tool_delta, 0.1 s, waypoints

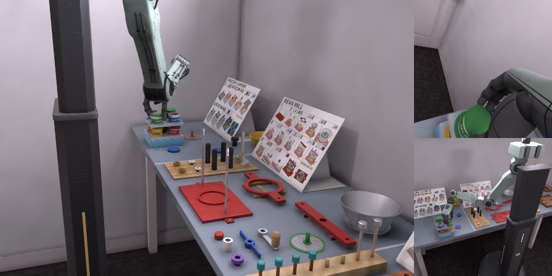R -231 435 1834, 0 100 0, -88 0 48, 53, tips 18 19 149, 30 91 150, 8 91 150, -14 50 71. Base. Camera 600, 1 29 96, 100 -2 0

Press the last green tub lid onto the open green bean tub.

R500500472500500500485t500505500i500498500m500498500r500499501 B500500500
